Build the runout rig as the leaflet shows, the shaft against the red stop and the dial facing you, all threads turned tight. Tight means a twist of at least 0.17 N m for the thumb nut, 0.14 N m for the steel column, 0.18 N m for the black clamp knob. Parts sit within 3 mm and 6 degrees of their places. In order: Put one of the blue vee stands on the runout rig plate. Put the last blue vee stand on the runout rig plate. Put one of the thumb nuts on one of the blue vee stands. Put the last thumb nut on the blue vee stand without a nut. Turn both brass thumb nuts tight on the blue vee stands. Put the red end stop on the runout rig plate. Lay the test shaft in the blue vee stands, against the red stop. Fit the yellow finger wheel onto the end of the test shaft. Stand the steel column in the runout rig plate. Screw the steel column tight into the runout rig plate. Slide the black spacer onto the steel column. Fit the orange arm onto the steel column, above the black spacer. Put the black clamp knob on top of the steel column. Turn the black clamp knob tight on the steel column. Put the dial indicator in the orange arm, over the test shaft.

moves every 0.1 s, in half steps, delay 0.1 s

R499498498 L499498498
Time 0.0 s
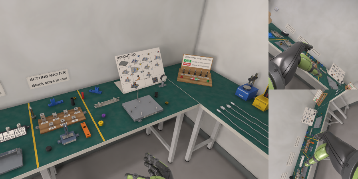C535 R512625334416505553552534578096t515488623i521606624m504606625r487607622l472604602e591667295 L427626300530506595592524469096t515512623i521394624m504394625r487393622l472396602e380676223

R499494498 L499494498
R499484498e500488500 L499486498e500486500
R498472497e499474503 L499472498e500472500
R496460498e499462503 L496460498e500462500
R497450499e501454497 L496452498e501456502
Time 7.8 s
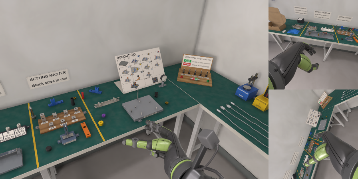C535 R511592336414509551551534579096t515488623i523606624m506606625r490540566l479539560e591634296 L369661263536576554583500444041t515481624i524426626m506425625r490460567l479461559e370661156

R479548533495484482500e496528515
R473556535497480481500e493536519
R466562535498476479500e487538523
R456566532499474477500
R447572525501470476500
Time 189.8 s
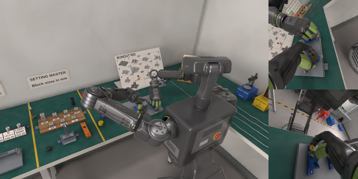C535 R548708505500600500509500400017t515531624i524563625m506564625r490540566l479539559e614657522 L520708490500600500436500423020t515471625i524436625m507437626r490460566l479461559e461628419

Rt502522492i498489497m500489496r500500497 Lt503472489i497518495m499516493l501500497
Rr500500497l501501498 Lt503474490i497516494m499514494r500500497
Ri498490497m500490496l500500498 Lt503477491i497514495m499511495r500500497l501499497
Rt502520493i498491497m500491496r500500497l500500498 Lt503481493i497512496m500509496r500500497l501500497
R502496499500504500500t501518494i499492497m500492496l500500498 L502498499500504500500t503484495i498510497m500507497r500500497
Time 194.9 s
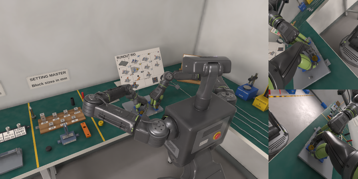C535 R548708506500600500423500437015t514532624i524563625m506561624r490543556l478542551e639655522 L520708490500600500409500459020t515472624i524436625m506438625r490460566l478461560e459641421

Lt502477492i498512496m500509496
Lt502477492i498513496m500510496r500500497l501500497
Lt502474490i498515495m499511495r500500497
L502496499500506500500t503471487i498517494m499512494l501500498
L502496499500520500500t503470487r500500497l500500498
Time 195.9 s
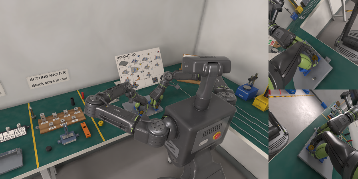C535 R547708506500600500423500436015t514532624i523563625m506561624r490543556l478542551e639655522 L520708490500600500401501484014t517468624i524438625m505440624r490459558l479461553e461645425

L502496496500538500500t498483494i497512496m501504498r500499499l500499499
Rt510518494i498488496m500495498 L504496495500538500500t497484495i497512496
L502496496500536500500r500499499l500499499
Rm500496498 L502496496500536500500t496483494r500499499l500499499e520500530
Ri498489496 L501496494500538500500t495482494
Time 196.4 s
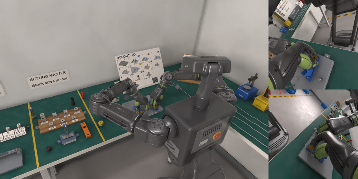C535 R548708506500600500423500436015t514532624i523563625m506561625r490543556l478542551e639655522 L520708490501600500402501519015t519469624i523437626m506440624r490458556l478459551e465648433

L499496496498538501500t494481493i498513495
Ri498488496 L499496496498538501500t494479492i498515495m500505498
Rt510519493i498487495m499494497 L500496493500532500500t498480493
Rt510520492 L499496491500518500500i498517494
Rt510521492i498486495m500493497 Lt503480493i498518494
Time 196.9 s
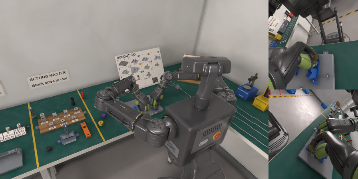C535 R548708506499600500423499436015t515532624i523564625m506562624r490543556l478542551e639656522 L521708491501600500413501550013t512467623i523436626m506443623r490457556l478458551e470649440

Rt510523491i498485494m500493497 Lt505482494m500502499
Rt510525490i498483494m500491497 Lt505483495i498516495m500501500
Lt503489497i499511497
Lt501497499i500502499m501500500
Rt510524490i497484494m500492496 Lt500501500i500498500m500498500
Rt510523492i497485495m500493497 Lt500503500i499496500m500496500
Rt510521492m500494497 Lt500506500i499494500m500491500r500500501l500500501
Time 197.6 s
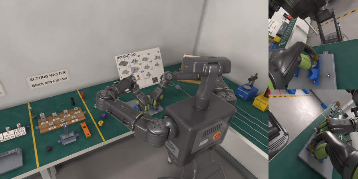C535 R548708506499600500423499437014t514533624i524563625m506561624r490543556l478542551e639656522 L521708491501600500415501552015t510469623i524435626m506442624r490457556l478458551e471649440

Ri497486495 L497498495t503507500m500490500r500500503l500501503
Rt510520493i498487495m500495498 Lt505507501i500498500m501490501r500501504l501503504
Rt510519493 Lt504503501m501495502r500502507l500501504
Rm500496498 Lm500499501r500501504
Ri498488496 L501498497501494502500t501499500m500501500r500500504l500500502
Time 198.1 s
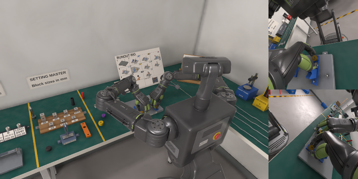C535 R548708506500600500423500437015t514532624i524563625m506561624r490543556l478542551e639656522 L520708490501600500415501552032t514477624i523431626m506429625r490459562l478460555e471649440

Rt510520493i498487496m500495498 L501498497501480502500m500501500r500500502l501500502
Rt510522492i497486495m500494498 L499498496500450500500r500501503e474490464
Rt510523491m500493497e496494501 L499500496500426500500r500500502l500500502
L499498496500418500500r500500502l500500502
Rt511522492 L501496497502418499500
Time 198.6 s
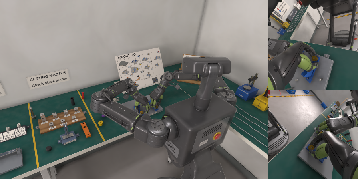C535 R548708506500600500423500437015t514532624i523563625m506561624r490543556l478542551e639655522 L520709490500600499402500520030t515476624i523431626m506431625r490460565l479460557e466646433

L502500496500416500500
L502498496500418500500l501501501e483460453
L503496498500426500500
L502496499501432502500e507432486
L502498499502454499500
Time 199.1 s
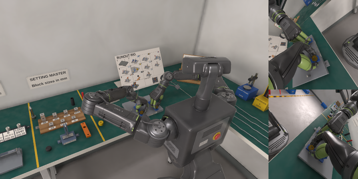C535 R548708506500600500423500437015t514532624i523563625m506561624r490543556l478542551e639655522 L520709490500600500419499441030t515476624i523431626m506431625r490459566l479461560e460637420

L503498498501480497500
hold
hold
Lt500498500i501504499m500503500
Lt500496500i501507499m500505500
Lt500496500m500505500
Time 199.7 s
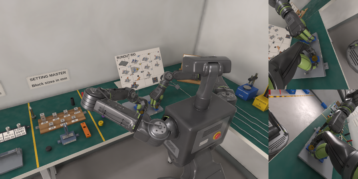C535 R548708506500600500423500436015t514532624i523563625m506561624r490543556l478542551e639655522 L520709490501600500429500430029t515476624i523431626m506431625r490459566l479461560e461631419

Lt500496500i500505500m500505500
Lt500496500m500505500
Lt501500500i499501500m500501500
Lt501490497i499505498m500505497r500500498l500500499
L501498497t502481494i498509497m499508496r500500497l500500497
Lt502476492i498511496m499511495
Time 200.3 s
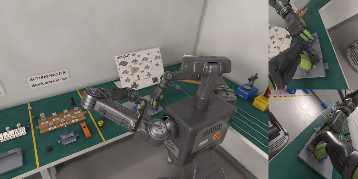C535 R548708506500600500423500436015t514532624i523563625m506561624r490543556l478542551e639655522 L520709490501600500429500430018t515471624i524438625m506438625r490459566l479461559e461631419

Lt503476491i498511496r500500497l501500497
Lt503475491i498513496m500512495r500500497l501499497
Rt510523492m500494498 L502496499501512502500t504472489i498515495m500514494
L500494500501526502500t504470487i497516494m500515493r500500497l500500498e496524505
L500494500500534500500t504471488i497515494m499514494l500500498
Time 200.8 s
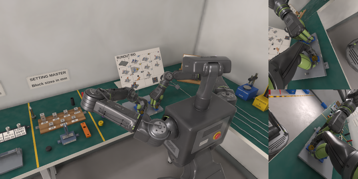C535 R548708506500600500423500436015t514532624i523563625m506561624r490543556l478542551e639655522 L520709490500600500424500435015t515469624i524439625m506439625r491460561l479460555e460632419

L502494499500536500500t502474490i497513495m499512495r499500497l500500498
Rt510521492i499486495 L501494497502536499500t500477491i498513495m499510495l500499498
L502494496502536499500t498479493i498512496m500508497r500499498
Rt509520493i498487495m500495498 L502494496500538500500t496482494i499511496m500506497r500499498l500499499
L502494496500538500500t495483494l500499499e509514525
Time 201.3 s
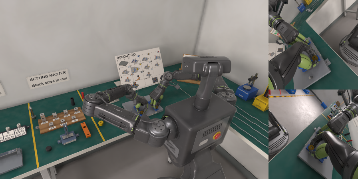C535 R547708506500600500423500437015t514532624i524563625m506561625r490543556l478542551e639655522 L520708490500600500407500464015t519469624i523438625m506440625r490459558l479460552e460641421

L501494497500536500500t494485495i499510497m500505498r500499499
L501494497500536500500t493485495m500504498l500499499
L501496497500538500500t493484494i498511496m500505497r500498499
Rt510521492i499486495 L502496496500538500500
L503496493500538500500t498484495i498513496
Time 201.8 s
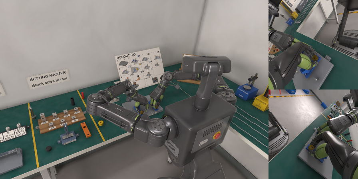C535 R548708506500600500423500436015t514532624i523563625m506561625r490543556l478542551e639655522 L520708490501600500400501495015t515468624i524437626m505440625r490458556l478458551e462645428

L503496493500536500500t498482494i497515495m501506497e519504533
L500496493498526501500t503480493i497516494m501507497
L500496493i497515495m500506498
Lt503481494
Lt503482494m500504498
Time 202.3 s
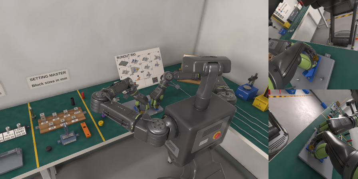C535 R548708506499600500423500437015t514532624i524563625m506561625r490543556l478542551e639655522 L520708491501600500402501520013t512468623i524437626m506442624r490457556l478458550e466646433

Lt503484495i498513496
Lt501493498i499506498m500502499
Lt500501500i500499500m500499500
Lt500503500i500497500m500497500
L498498494501500502500t500504500i500496500m500495500
Lt501506500i500494500m500491500r500501502l500501501
L499498496t502505501i500496500m500491501r500502506l501502505
Lr500501504l500502504
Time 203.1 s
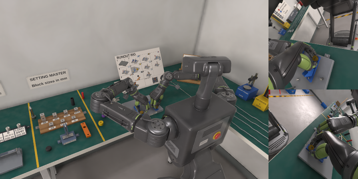C535 R548708506499600500423500437015t514532624i524563625m506561625r490543556l478542551e639655522 L520708490501600500402500520023t512473624i524433626m506436624r490457556l478458551e465646433

Lt502501501m500498501r500503504l501502506
L501500497500496500500r500502504
L501500497500490500500l501500504
L501500497500462500500l500500502
L501498497501428502500r500500502e474480450
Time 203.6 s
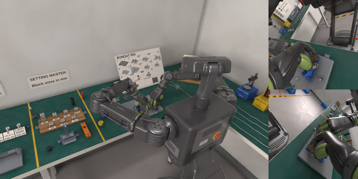C535 R548708506499600500423500437015t514532624i524563625m506561625r490543556l478542551e639655522 L520708490500600500402500518031t514476625i524431626m506430625r490461563l479461557e465646432

Ri497485494m499494497 L499498496501412502500l500500501
L501498494500412500500r500499501e482456452
L502496496501436497500r500499501
Rt511524491m500494498 L503496498501472497500
Rt511525490i497484494m500493497 L502498499500492500500
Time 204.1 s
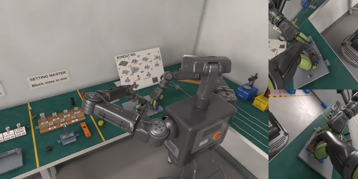C535 R548708506500600500423500437015t514532624i524563625m505561624r490543556l478542551e639655522 L520708490500600500412500453031t515476625i524430626m506430625r490460565l479461559e460637420

Rt511526490 L502498499
hold
hold
Rt511525490
Rt510524491i498485495m500494498 Lt500493500i500507500m500505500
hold
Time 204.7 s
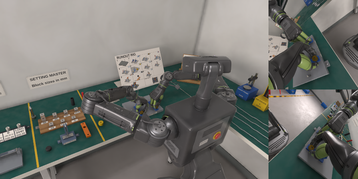C535 R548708506500600500423500437015t514532624i523563625m505560624r490543556l478542551e639655522 L520708490500600500416500446030t515476625i524431626m506430625r490460566l479461560e460636420

Lt500493500i500507500m501505500
Rt510522492m500495498 Lt500498500i500504500m501505500
Lt501492498i499504499m500503499
Rt510520493i497486495m501496498 Lt502484495i498508497m499505497r500500497l500500498
Lt502481493i498509496m499506496l501500497
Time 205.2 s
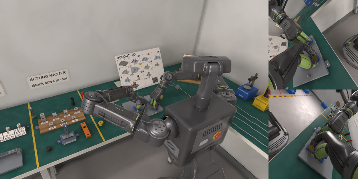C535 R548708506500600500423500437015t514532624i524563625m505561624r490543556l478542551e639655522 L520708490500600500416500446018t515470625i524438626m506437625r490460566l479461560e460636420

Rt510519493i498487495 Lt501485495i499508497m500504498
L502496499500504500500t501484495i499510497m500506498r500500497l501499497
L502496499500518500500t502480493i498512496m500508497
Rt510521492i498486495 L503496498500530500500t502482494i498511497m500507498r499500497l500500498
Rt510523492m499494498 L503496498500536500500m500506498r499500497l500500498
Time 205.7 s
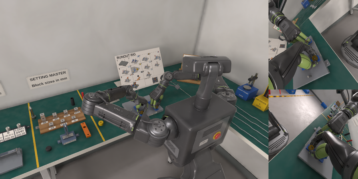C535 R547708506500600500423500437015t514532624i524563625m506561624r490543556l478542551e639655522 L520708490500600500411500454016t516469624i524438625m506438624r491460561l479460555e460638420

L502496496500536500500t500480494l500500498
L502496496500536500500t498479493i498513496m500506498r500499497l500499498e509516525
L502496496500538500500t497478492l500499498
L502496496500538500500t496481493i498512496
Rt510521492i497486495m500496498 L502496496500536500500t495483495i498510497m500504498r500499499l500499498
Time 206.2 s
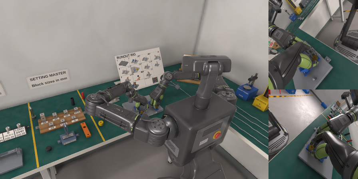C535 R547708506500600500423500437015t514532624i524563625m505560624r490543556l478542551e639654522 L520708490500600500401500487015t518468624i525437626m506439625r490459557l478459552e461644425

L502496496500536500500t495486495i498509497r500499499e516504528
Rt510520493 L502496496500536500500t496487496m501503498
L502496496500538500500t496488496i499508497m501502499r500499499
L501498497500538500500t495488496r500498499
Rt510522492m500495498 L501498497500536500500t495487496
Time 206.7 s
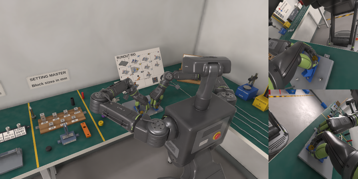C535 R548708506500600500423500437015t514532624i523563625m505561624r490543556l478542551e639655522 L520708490501600500402501522016t517469625i524438625m506438625r490458556l478458551e465646432

L500498500501532502500t495485495i498507498m500506498
L501498502501520502500t495483494i498508498m500508497
Lt495482494
hold
Lt494483494
Lt495488496i499506498m500505498
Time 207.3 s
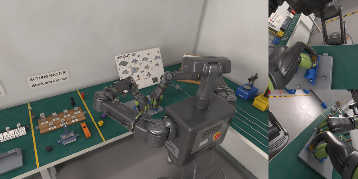C535 R548708506500600500423500437015t514532624i523563625m505561624r490543556l478542551e639655522 L520708489500600500409501540016t517468624i524439625m506437625r490457556l478458551e468648437

Lt499497499i500502499m500502499
Lt500501500i500499500m500499500
Lt500503500i500496500m500496500
L502498499t498505500i500493500m500494500
Lt497507500i499492500m500493500r500501502l500501501
Lt498505500i499495500m500497500r500502506l501502505
Lt498502500r500502504l500502504
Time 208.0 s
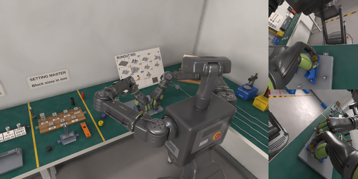C535 R548708506500600500423500437015t514532624i523563625m505561624r490543556l478542551e639655522 L520708490500600500408500540030t516475625i524431625m506430625r490457557l478459551e468648437

L501498497500498500500m500501500r500502507l501501506
L501498497500494500500i500501500
L501498497500482500500r500501505l501500504e493492490
Rt509521492 L501498497500456500500l500500502
L499498496501430502500
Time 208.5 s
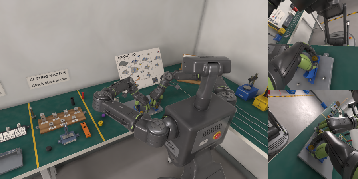C535 R548708506500600500423500437015t514532624i523563625m505561624r490543556l478542551e639655522 L520708490500600500406500534030t515476625i523431625m506430625r490460565l479461558e468647436

L499500496501420502500l500500501e468484444
L501498497502420499500
L501498497502420499500e482462452
L502498496500422500500
L503496498500432500500
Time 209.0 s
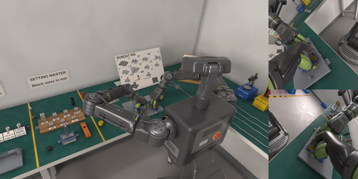C535 R548708506500600500423500437015t514532624i523563625m505561624r490543556l478542551e639655522 L520709490500600500410500457030t515476625i524431625m506430625r490460566l479461560e460640422

Rt509522492i498485495 L503496498500442500500e514432496
L502500499500450500500e528420510
L502498499500470500500
L502498496
hold
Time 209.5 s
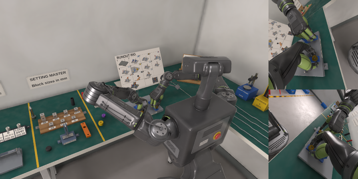C535 R548708506499600500423500437015t514532624i523563625m505561624r490543556l478542551e639655522 L520708490500600500436500423030t515476625i524431625m506430625r490460566l479461560e464623420

hold
Rt509521493i498486495m501496499 Lt500494500i500505500m500505500
hold
Lt500494500i500505500m500505500
Rt509520493 Lt500495500i500505500m500505500
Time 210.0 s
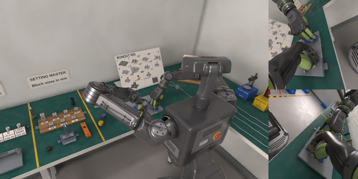C535 R548708506500600500423500437015t514532624i523563625m506561625r490543556l478542551e639655522 L520708490500600500436500423023t515472625i524434626m506434625r490460566l479461560e464623420

Lt500494498i500504499m500503499
Rt509518494i498487496m500496499 Lt502481493i499510496m500508496r500499498l500500498
Ri498488496m500497499 Lt503470487i498515494m499513493r500500497
Lt503472489i498514495m499512495l501500497
Rt509517495 L502496499500504500500t503470487i497515495m499513495r500500497
L503494501500516500500t503470486i497516494m500513494r500500497l501499498
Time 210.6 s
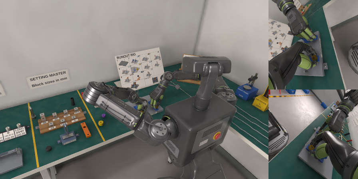C535 R548708506500600500423500437015t514532624i523563625m506561625r490543556l478542551e639655522 L520709490500600500436500423015t515467624i525437625m506438624r491460563l479461557e464623420

Rt509516495i498489496 L503494501502530499500t503469486m500514494l500500498
Rm500498499 L503494501502536499500t503471487m500513494r500500497l500500498
Rt509516495i498490496 L504494499502536499500t502473489i496515495m500511495l500500498
L504494499500536500500t501475490i496514495m500509496r499500497l500499498
L503494498500538500500t499477491i497513496m500508497l500499498e500530514
